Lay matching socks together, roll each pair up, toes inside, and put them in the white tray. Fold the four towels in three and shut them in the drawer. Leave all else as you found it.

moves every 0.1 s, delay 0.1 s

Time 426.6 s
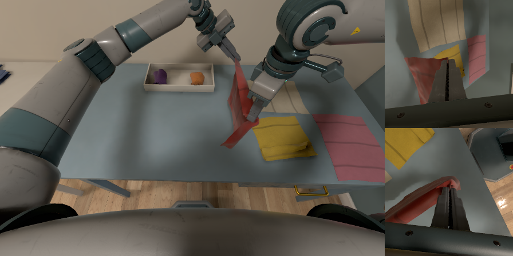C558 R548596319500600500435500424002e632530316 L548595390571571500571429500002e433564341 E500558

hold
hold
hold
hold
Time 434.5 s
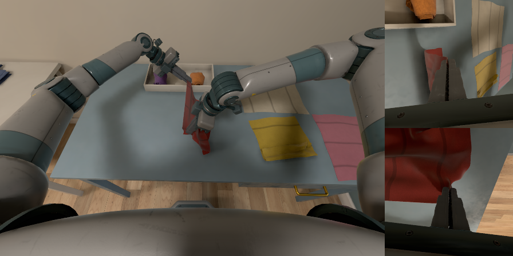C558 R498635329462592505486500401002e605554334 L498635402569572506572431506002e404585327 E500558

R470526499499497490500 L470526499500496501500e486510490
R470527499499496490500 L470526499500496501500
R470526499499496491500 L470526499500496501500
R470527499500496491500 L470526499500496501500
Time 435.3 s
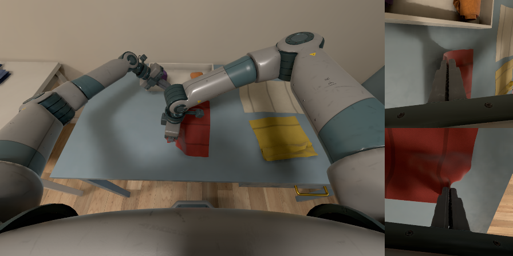C558 R478653329483598501494499400002e569561342 L478653402567574511573432513002e394592319 E500558

R472527499500497492500 L471526499500496501500
R472527499500497492500 L472525500500496500500e496508492
R473526499500497492500 L473525499500496500500
R477522499500497493500 L477521499
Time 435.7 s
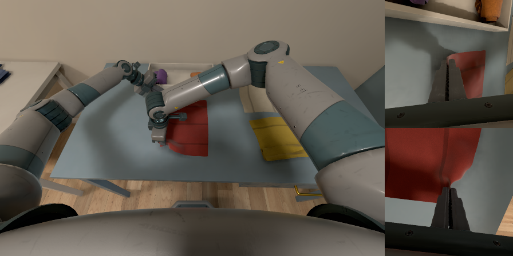C558 R467664329494600499497499400002e548568340 L467663402566574514572433516002e391596314 E500558

R482518498500497495500 L482516499500498501500
R490510498501498497500 L490509499
hold
L499500499501499501500
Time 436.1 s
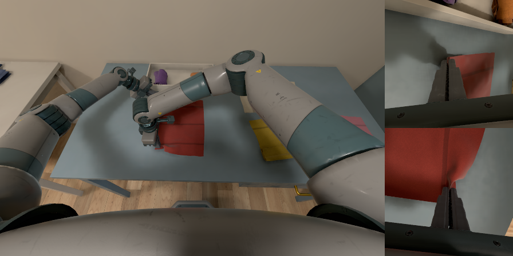C558 R461670329500600499500499400002e540570338 L462669402565574515572433518002e391598313 E500558

hold
R500499499
hold
hold
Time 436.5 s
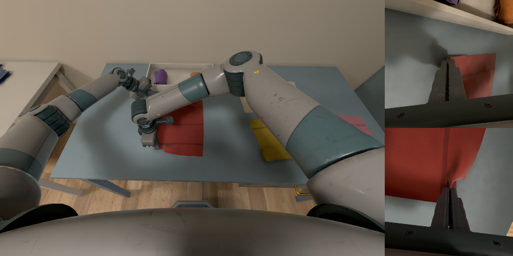C558 R461670329500600500500500400002e539571338 L461669402565575516572433518002e390598313 E500558

hold
R501500499
hold
R501500498500500500510
R501499496500500500508
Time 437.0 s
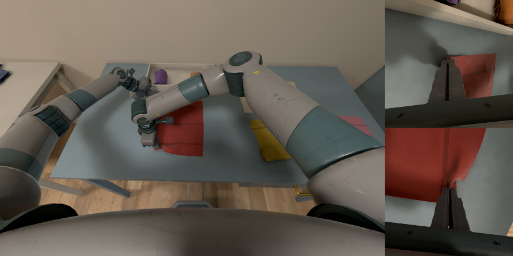C558 R461671329500600500500500400002e539571338 L461669402565575516572433518002e390598313 E500558

R501499495500500500512
R501499494
R501499494500500500507
R501499494
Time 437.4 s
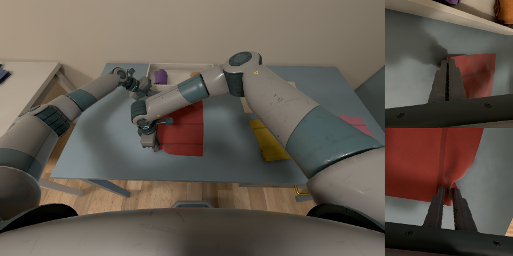C558 R461671328500600500500500400025e539571338 L461669402565575516572433518002e390598313 E500558

R501499494500500500506
R501499494
R501499494500500500507
R501499494 L501498499
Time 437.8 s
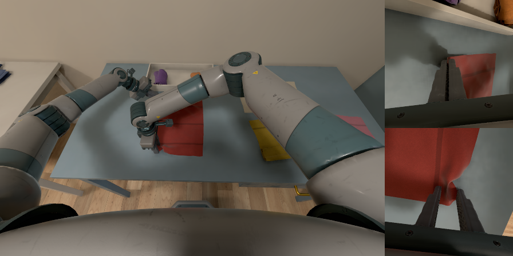C558 R461671326500600500500500400038e538571338 L461669402565575516572433518002e390598313 E500558

R501499494500500500507
R501499494
R501499495
hold
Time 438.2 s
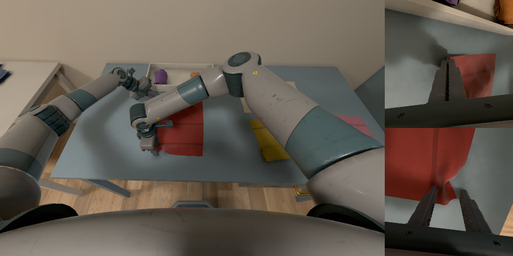C558 R461671325500600500500500400044e538571337 L461669402565575516572433518002e390598313 E500558

hold
hold
R501497499 L501497499500500500509
R501493499 L498496498500500500524
R501483499 L491492497
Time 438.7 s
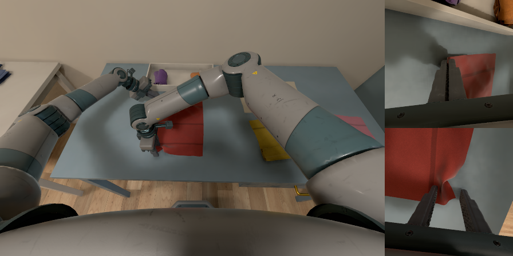C558 R461671324500600500500500400044e538571337 L461669402565575516572433518006e390598313 E500558

R501473499 L480490494500500500504
R500463499500501500500 L474486492500499500500
R502458499500503500500 L470484490499498502504
R507457498500508500500 L472480488498493505500
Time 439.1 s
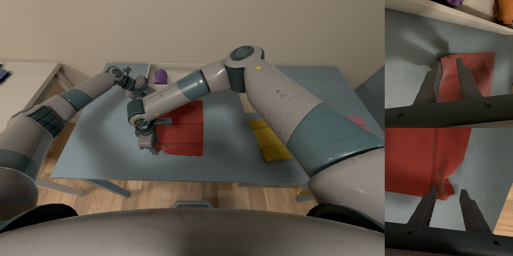C558 R461663324500600500500500400044e539566338 L456666401565574517572433518030e386596311 E500558

R514458499500512500500 L477474487497489508500
R521459499500515500500 L482468484496487509500e469471489
R525460499500515500500 L486464481496487509505e471468491
R528460499500514500500 L487461479496488508500
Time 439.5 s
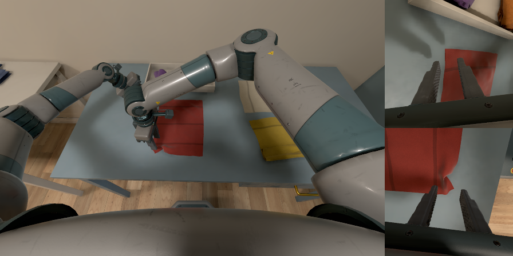C558 R464649324500600500488500401044e544557341 L447659397557579521574439528034e376590306 E500558

R528462498499513500500 L489461478496489507500
R525467499499511500500 L491466481497491506500
R520474499499508500500 L494473485498493505500
R512484499 L496484491
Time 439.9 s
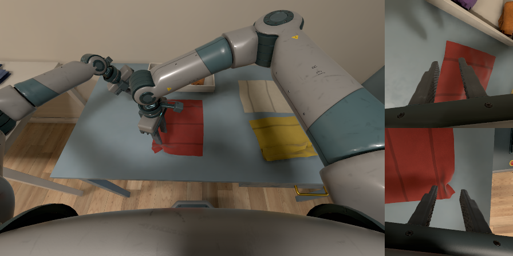C558 R473637324499600500473500404044e553549343 L443646391547585524575447540039e367580302 E500558

R507492499500502499500
L500497498
hold
hold
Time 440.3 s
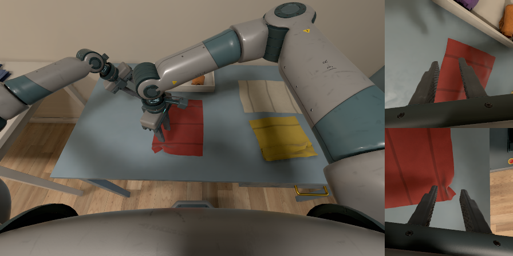C558 R476633324500600500469500405044e556546343 L442642389544586525575449543039e365577301 E500558

hold
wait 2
R502499499 L502498499
R503500499 L503498499
hold
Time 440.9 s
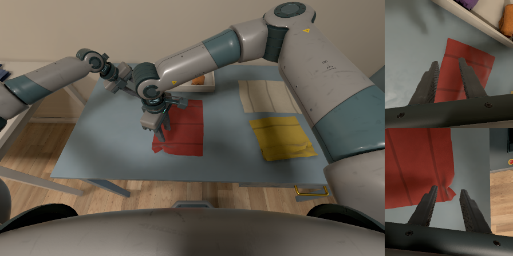C558 R476633324500600500469500405044e556546343 L442642389544586525575449543039e365577301 E500558

hold
R501499499
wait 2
E498500
E484498
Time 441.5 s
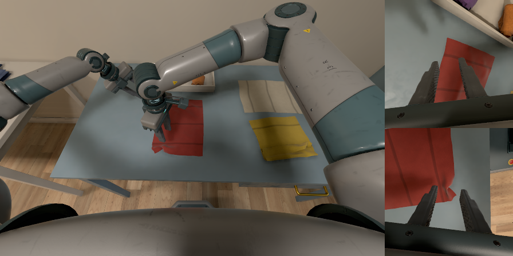C558 R476633324500600500469500405044e557546343 L443642389544586525575449543039e365577301 E500558

E459494
E428489
E397484
E370480
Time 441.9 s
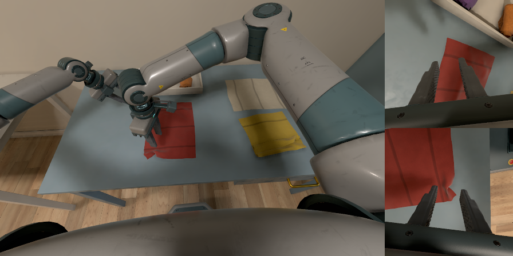C557 R464633320500600500482500402044e541546349 L422642379540586531568449553039e357577282 E492557

E351478
E340476
E338476
E346477
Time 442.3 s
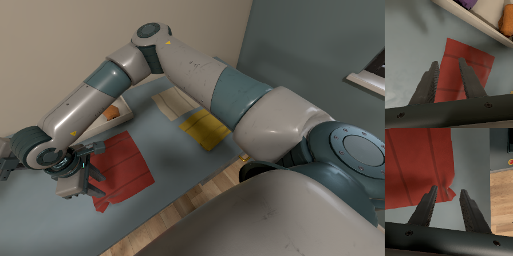C552 R422635282500600500540500408044e470548349 L354644307516586548528449582039e354579191 E459552

E363479
E388483
E420488
E453493
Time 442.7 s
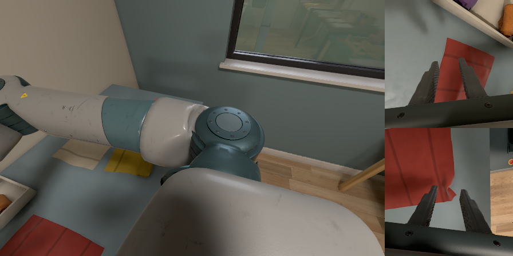C547 R407637224500600500585500448044e408550306 L337646206486586549476449583039e404581111 E423546

hold
hold
hold
hold
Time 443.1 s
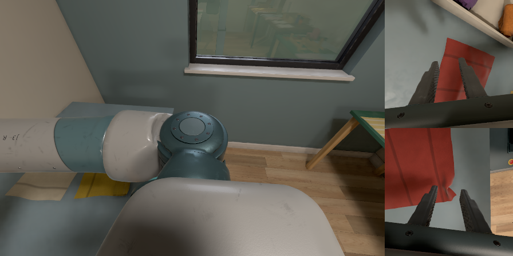C545 R409637208500600500593500462044e396550290 L343647179478586546463449578039e424582096 E414545

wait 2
E502500
E516501
E541503
E572506
E604509
